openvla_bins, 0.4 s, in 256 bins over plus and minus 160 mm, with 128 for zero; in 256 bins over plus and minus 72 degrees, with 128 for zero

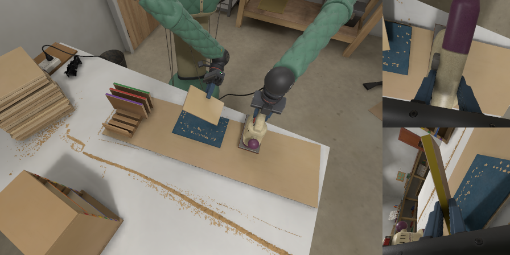R 77 -147 922, -32 94 -16, -48 -2 88, 11. L 284 -45 797, 3 49 87, 94 29 -20, 34. Base. Camera 1669, -3 -49 -87

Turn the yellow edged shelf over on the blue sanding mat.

127 117 109 151 62 139 0 128 128 128 128 128 128 57 128 128 128
